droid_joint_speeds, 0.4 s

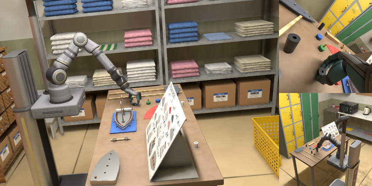R joints -40 41 -33 114 124 -8 -77, 518 25 14, 0 0 -100, 87 -50 0, 22, tips 13 18 105, 20 54 105, 6 52 106. Torso joints 577. Base. Camera 584 -1634 728, -2 93 -36, 100 -2 -9

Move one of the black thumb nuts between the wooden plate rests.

[0.00, 0.00, 0.00, 0.00, 0.00, 0.00, 0.00, 0.92, 0.000, 0.011, -0.001, 0.000, -0.004, 0.001, 0.000, 0.001, -0.002, 0.000, 0.000, 0.000, 0.000]
